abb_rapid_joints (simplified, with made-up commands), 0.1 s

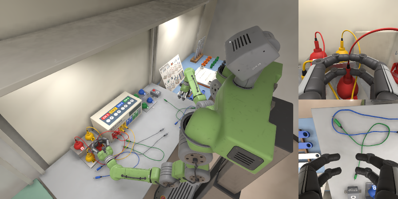R joints 42 -27 80 58 58 -145 -73, 362 -450 100, 0 0 -100, 2 100 0, 33, tips 19 -25 131, 18 24 130, -18 24 130, -18 -24 130. L joints 24 -16 38 53 119 -49 -8, 631 269 83, 96 -27 0, -27 -96 1, 0, tips 19 8 130, 18 -5 130, -18 -10 129, -18 10 128. Torso joints 712. Base. Camera 59 535 977, 41 -61 -68, -82 -58 3
T_ROB_R: MoveAbsJ [42.1,-26.7,79.6,58.4,58.0,-145.0,-72.9], v10, fine, tool0;
T_ROB_R: g_MoveTo 32.8;
T_ROB_R: Set_thumb [18.7,-24.7,130.9];
T_ROB_R: Set_index [18.4,24.1,130.2];
T_ROB_R: Set_middle [-18.4,23.7,130.2];
T_ROB_R: Set_ring [-18.4,-24.5,130.4];
T_ROB_L: MoveAbsJ [24.4,-15.8,38.4,53.2,118.9,-49.0,-8.2], v10, fine, tool0;
T_ROB_L: g_MoveTo 0.0;
T_ROB_L: Set_thumb [19.3,7.6,129.9];
T_ROB_L: Set_index [18.4,-4.6,129.8];
T_ROB_L: Set_middle [-18.4,-10.0,128.5];
T_ROB_L: Set_ring [-18.4,10.5,128.4];
Set_torso [711.8];
Set_base [0.0,0.0,0.0];

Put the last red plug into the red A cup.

T_ROB_R: MoveAbsJ [42.1,-26.8,79.6,58.5,58.0,-144.9,-73.0], v10, fine, tool0;
T_ROB_R: g_MoveTo 32.5;
T_ROB_R: Set_index [18.4,24.4,130.3];
T_ROB_R: Set_middle [-18.4,24.0,130.3];
T_ROB_R: Set_ring [-18.4,-24.0,130.4];
T_ROB_L: MoveAbsJ [24.3,-15.7,38.1,53.2,119.4,-49.2,-8.5], v20, fine, tool0;
T_ROB_L: g_MoveTo 0.2;
T_ROB_L: Set_thumb [18.3,-6.9,121.4];
T_ROB_L: Set_index [18.4,18.4,113.8];
T_ROB_L: Set_middle [-18.4,11.5,116.0];
T_ROB_L: Set_ring [-18.4,-11.0,115.9];
Set_base [-0.2,-0.1,0.0];
